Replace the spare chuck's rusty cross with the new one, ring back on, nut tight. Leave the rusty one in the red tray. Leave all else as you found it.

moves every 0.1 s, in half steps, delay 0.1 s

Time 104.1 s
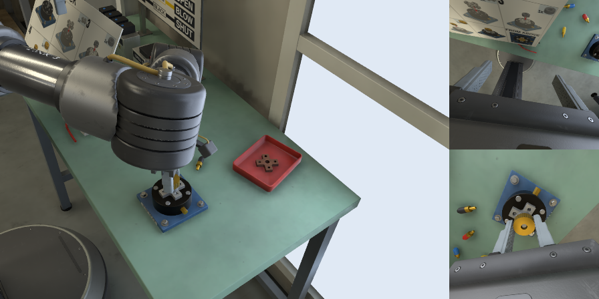C544 R482670397500600500470500404035e485577342 L411603464500600500563500422110e378512515

R499500502500618500500
R499500502500616500500
R499500502500618500500
R499500502500616500500e501498502 Le498500499
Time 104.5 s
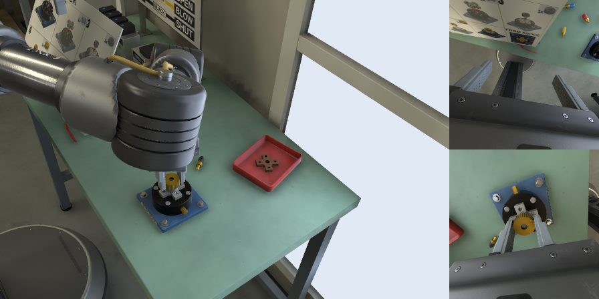C544 R482670396500600500409500458035e485577342 L411603464500600500563500422110e379512515

R499500502500616500500
R499500502500616500500
R499500502500618500500
R499500502500618500500e501500498
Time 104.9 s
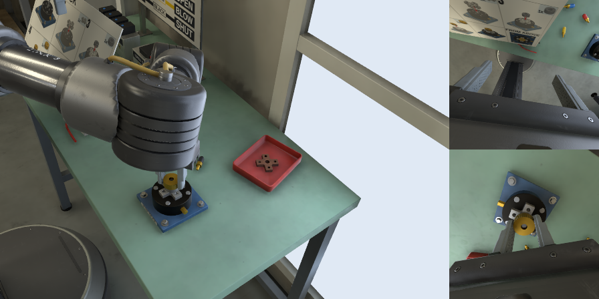C544 R482670396500600500407500537035e486577342 L411603464500600500563500422110e378512515

R499500502500618500500
R499500502500610500510
R499500502500572500509
hold
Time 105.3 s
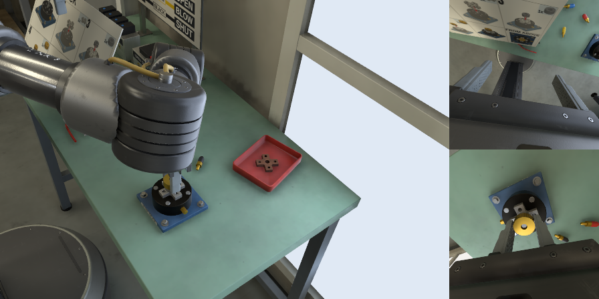C544 R482670397500600500461500592035e485578342 L411603464500600500563500422110e379512515

hold
R500498500500492500500
R498498499500454500500e501494498
R498500499500412500500
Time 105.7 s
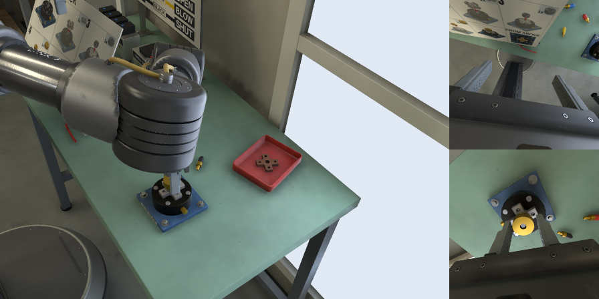C544 R482670397500600500461500592044e485578342 L411603464500600500563500422110e379512515

R500500500500388500500
R500500500500382500500e500496500
R500500500500384500500
R500500500500382500500
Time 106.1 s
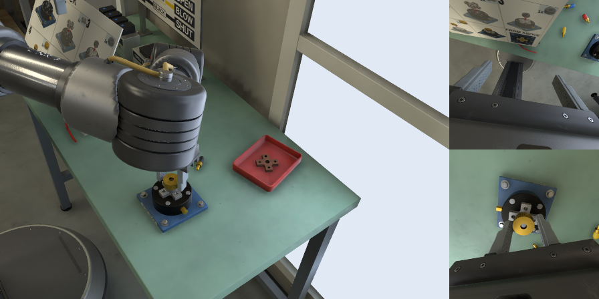C544 R482670397500600500408500539044e486578342 L411603464500600500563500422110e378512515

R500500500500384500500
R500500500500382500500e502494499
R498500499500384500500
R500498500500384500500
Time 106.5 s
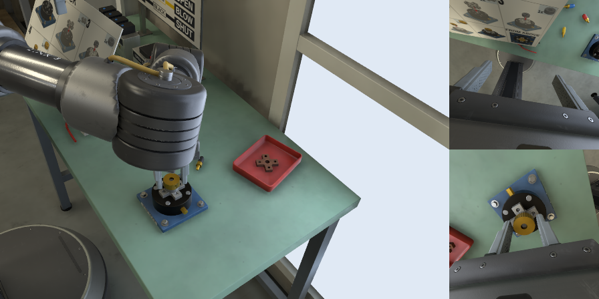C544 R482670397500600500409500459044e486577342 L411603464500600500563500422110e378512515

R500500500500382500500
R500500500500382500500e502498501
R500500500500382500500
R500498500500382500500
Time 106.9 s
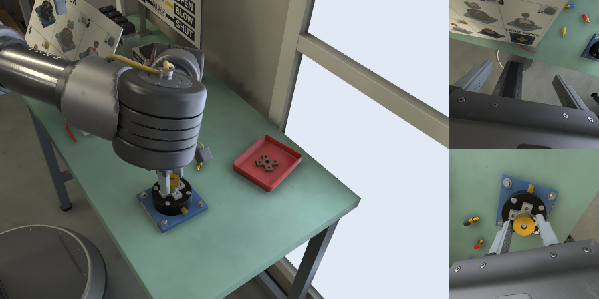C544 R482670397500600500469500405044e486577342 L411603464500600500563500422110e378512515

R500500500500382500500e501494498
R500500500502382501500
R499498502502384501500
R498500499500384500500
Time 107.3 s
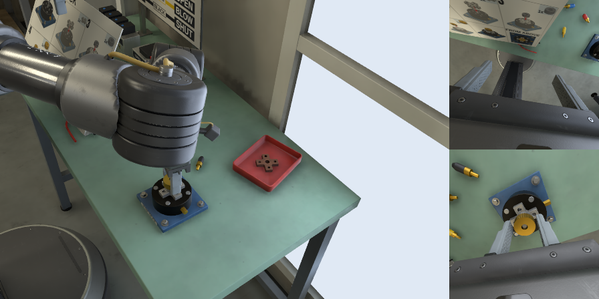C544 R482670397500600500549500413044e486576342 L411603464500600500563500422110e378512515

R498500499501384498500
R500500500500382500500e501494504
R500500500500384500500
R499500502500384500500
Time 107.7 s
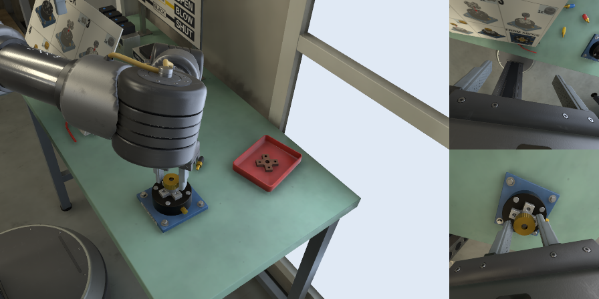C544 R482670397500600500597500477044e486576342 L411603464500600500563500422110e378512515

R498500499500384500500
R500498500500384500500e501498498
R500498500500382500500
R500500500500390500500
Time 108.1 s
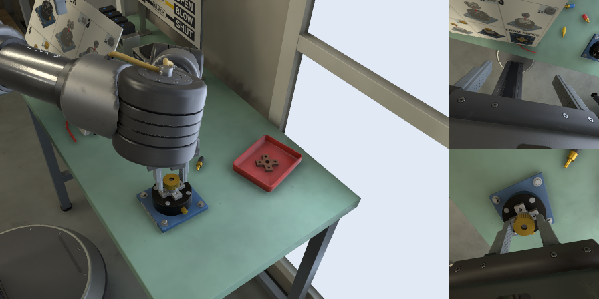C544 R482670397500600500583500556044e486576342 L411603464500600500563500422110e378512515

R500500500500428500500e500496500
R500500500500472500500
hold
R500500500500500500481
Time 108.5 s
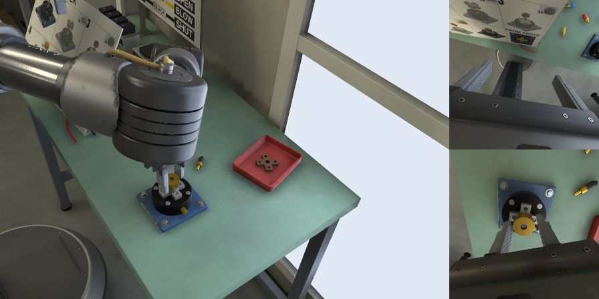C544 R482670397500600500552500585044e486576342 L411603464500600500563500422110e378512515

hold
hold
hold
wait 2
R499500502500544500500
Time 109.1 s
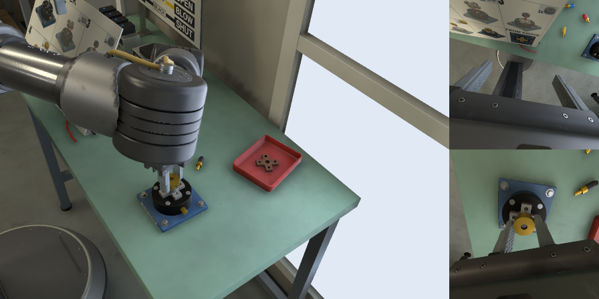C544 R482670397500600500552500585035e486576342 L411603464500600500563500422110e378512515

R499500502500588500500
R499500502500612500500
R499500502500614500500e501498498 Le500502500
R499500502500612500500
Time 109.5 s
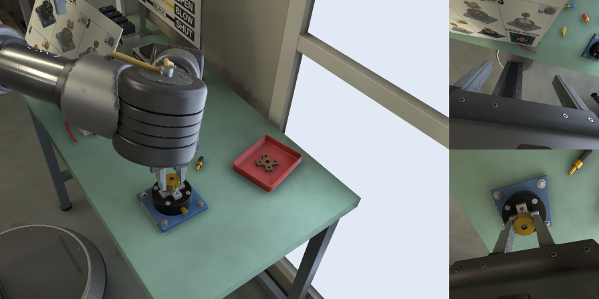C544 R482670397500600500586500550035e486576342 L411603464500600500563500422110e378512515

R499500502500612500500
R499500502500612500500
R499500502500614500500e500498500 Le501500498
R499500502500612500500
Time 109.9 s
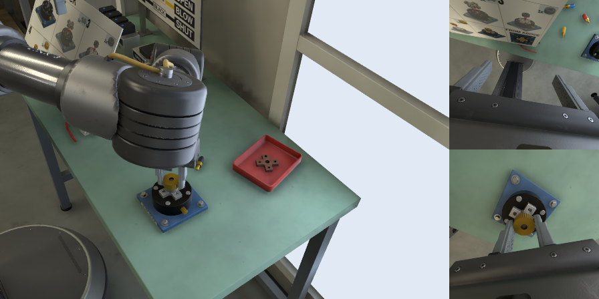C544 R482670397500600500596500473035e486577342 L411603464500600500563500422110e378512515

R499500502500612500500
R498500501500612500500
R498500501500612500500e502500501
R498500501500614500500
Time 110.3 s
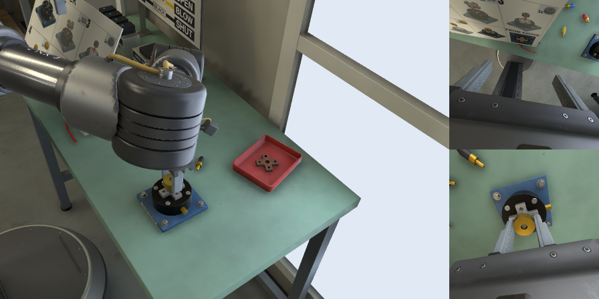C544 R482670397500600500549500413035e485577342 L411603464500600500563500422110e378512515

R498500501500612500500
R498500501500612500500
R498500501500612500500e503498503
R498500501500612500500
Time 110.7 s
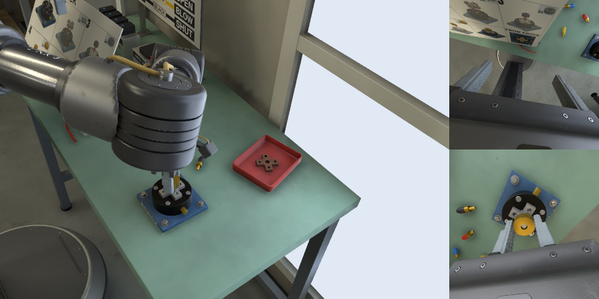C544 R482670397500600500471500404035e485577342 L411603464500600500563500422110e379512515

R499500502500610500500
R499500502500592500500
R499500502500572500500
R499500502500560500500
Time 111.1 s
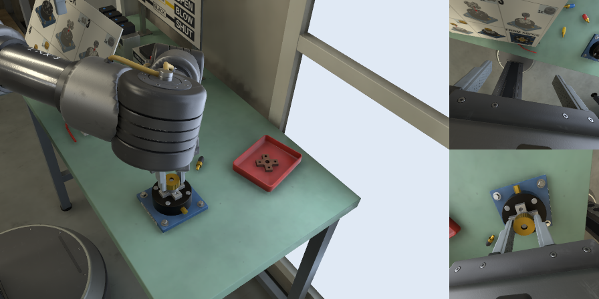C544 R482670396500600500414500448035e485577342 L411603464500600500563500422110e379512515

R499500502500556500500
R499500502500558500500e501494502 Le498500499
R500500500500556500500
R500498500500544500500
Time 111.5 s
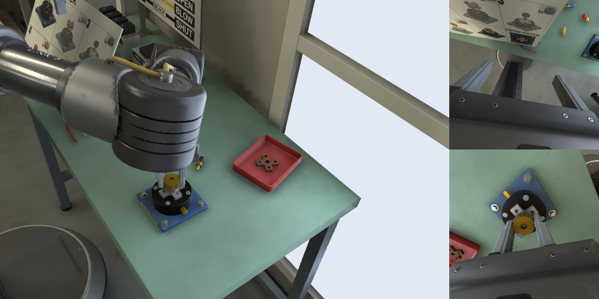C544 R482670397500600500401500486035e486577342 L411603464500600500563500422110e379512515

R498498499500528500500
R498498499500522500500
R500500500500498500500
R500500500500492500500
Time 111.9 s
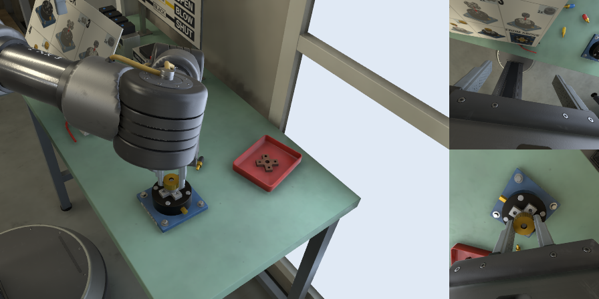C544 R482670397500600500400500509034e486577342 L411603464500600500563500422110e378512515

hold
hold
hold
R498500499500508500500
R498500499500520500500
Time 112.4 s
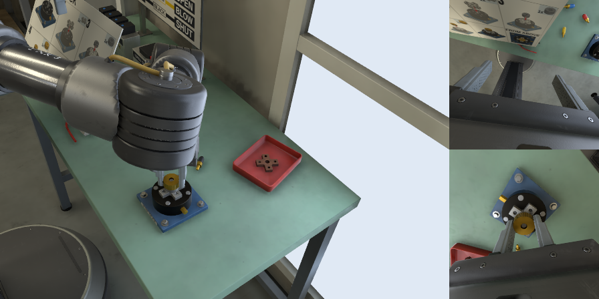C544 R482670397500600500400500507034e486577342 L411603464500600500563500422110e378512515

R498500499500528500500
R498500499500530500500
R498500499500522500500
hold
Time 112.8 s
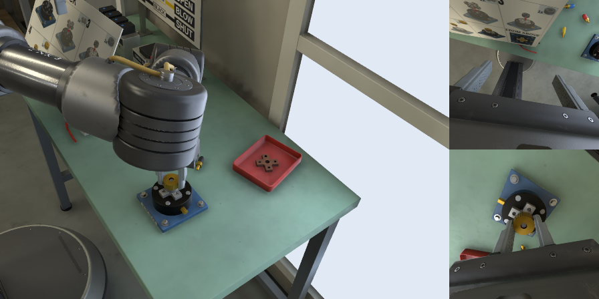C544 R482670397500600500402500521035e486578342 L411603464500600500563500422110e378512515

hold
R498500499500506500525
hold
hold
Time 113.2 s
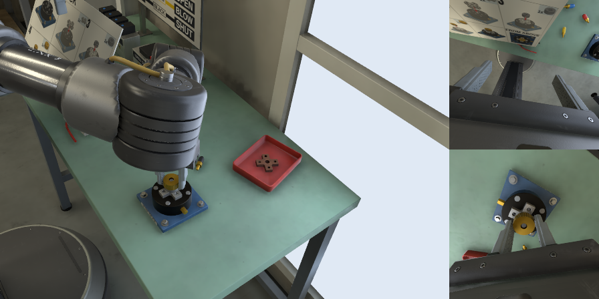C544 R482671397500600500403500524045e486578342 L411603464500600500563500422110e378512515

R500498500
R500496500
R500480500
R500460500
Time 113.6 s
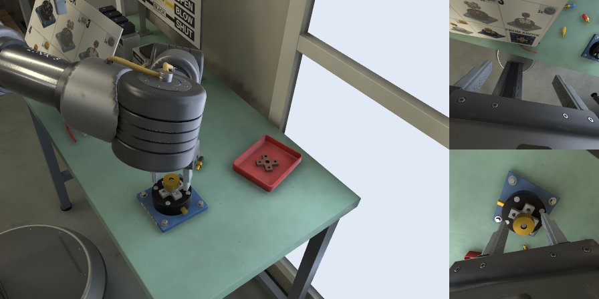C544 R482670397500600500403500525060e485578342 L411603464500600500563500422110e378512515

R499434502e496456493
R500416500e493438494
R500416500e492438493
R500424500e491446495
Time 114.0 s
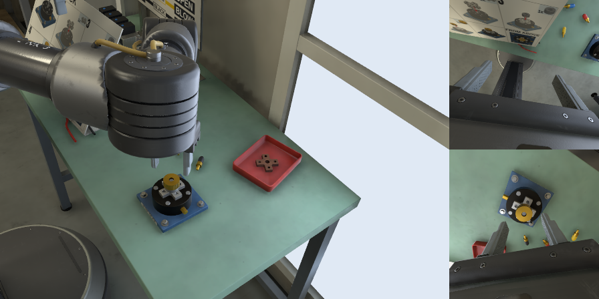C544 R482656397501600500403500525060e484570340 L411603464500600500563500422110e378512515

R500444500e493460496
R500462500e495472503
R498482499
hold
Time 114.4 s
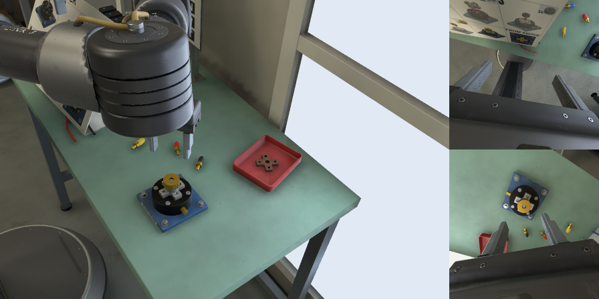C544 R482646397500600500403500525060e483561339 L411603464500600500563500422110e378512515

hold
hold
hold
hold
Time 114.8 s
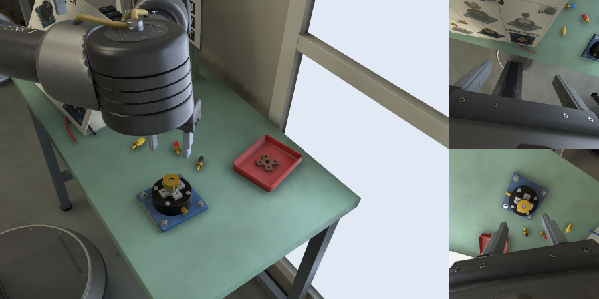C544 R482645397500600500403500525060e483561339 L411603464500600500563500422110e379512515

hold
hold
hold
hold
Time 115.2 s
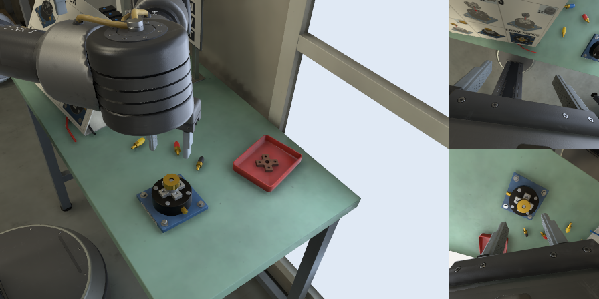C544 R482645397500600500403500525060e483561339 L411603464500600500563500422110e379512515

done
